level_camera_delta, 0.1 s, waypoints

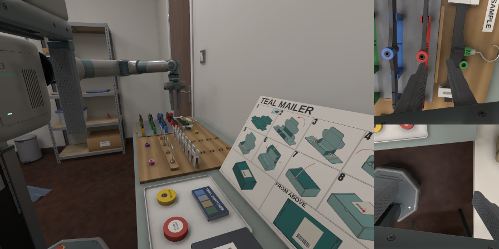R -166 75 188, 0 100 0, 6 0 -100, 128. L -79 224 1118, 0 100 0, 86 0 51, 34. Base. Camera 352, -1 29 96, 100 3 0

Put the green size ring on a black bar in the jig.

R500500500500500500500 L517506499500485500491 B500500500
